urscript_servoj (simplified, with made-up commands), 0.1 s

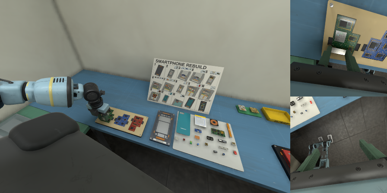R joints 21 117 14 124 120 -86 36, 335 -384 1141, 0 0 -100, 0 -100 0, 110. L joints 100 83 -105 114 78 -68 45, 366 443 848, 0 0 -100, 18 -98 0, 38. Torso joints 458. Base. Head 29 43. Camera 154 40 1380, 64 35 -68, 48 -88 0
right: servoj([0.3718, 2.0437, 0.2400, 2.1708, 2.0996, -1.5053, 0.6347])
right: rq_move(0)
left: servoj([1.7475, 1.4422, -1.8296, 1.9965, 1.3589, -1.1867, 0.7792])
left: rq_move(168)
set_torso([0.458])
set_base([0.000, 0.000, 0.0000])
set_head([0.4991, 0.7508])

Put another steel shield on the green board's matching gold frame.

right: servoj([0.3704, 2.0443, 0.2404, 2.1701, 2.0998, -1.5048, 0.6342])
left: servoj([1.7450, 1.4313, -1.8311, 1.9860, 1.3633, -1.1942, 0.7701])
left: rq_move(176)
